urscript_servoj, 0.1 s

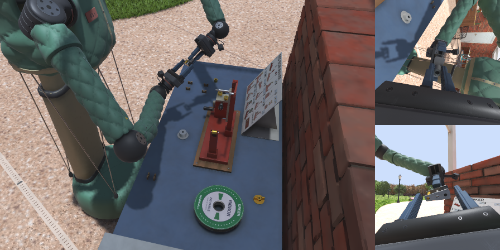R joints 51 29 -108 116 -92 -64 -69, 518 140 289, 57 66 49, 66 -72 21, 78. L joints 87 57 -114 115 144 -62 -26, 539 163 307, -56 -66 -50, -50 -21 84, 17. Torso joints 863. Base. Camera 801 -1126 1131, -15 70 -70, 98 22 0
servoj([0.8848, 0.5114, -1.8817, 2.0278, -1.6056, -1.1239, -1.2023]) # right
rq_move(73) # right
servoj([1.5230, 0.9940, -1.9920, 2.0025, 2.5047, -1.0742, -0.4507]) # left
rq_move(216) # left
set_torso([0.863])
set_base([0.000, 0.000, 0.0000])

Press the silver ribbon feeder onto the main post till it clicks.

servoj([0.8873, 0.5051, -1.8722, 2.0255, -1.5938, -1.1151, -1.2060]) # right
servoj([1.5221, 0.9935, -1.9924, 2.0021, 2.5045, -1.0732, -0.4513]) # left
rq_move(255) # left
set_torso([0.864])
set_base([0.000, 0.000, 0.0002])
